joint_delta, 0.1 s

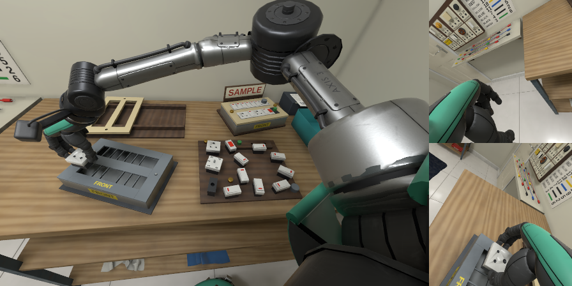R joints 117 24 -113 95 85 -41 35, 543 41 99, 0 0 -100, 74 67 0, 42, tips 15 18 124, 24 75 125, 6 75 125, -10 43 56, -22 42 51. L joints 81 107 -62 106 98 -63 0, 422 521 194, 0 0 -100, -100 0 0, 33, tips 15 -13 124, 15 -80 126, 6 -43 74, -10 -40 66, -21 -39 60. Torso joints 231. Base. Head -35 37. Camera 132 -50 436, 56 -46 -68, -57 -82 8

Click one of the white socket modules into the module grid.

R495499497501489506509485t501512498i499494499m500493498r500500500l501499500 L500501500501501500500501t500500500i500499500m500500501r500500501l500500501 B500500500
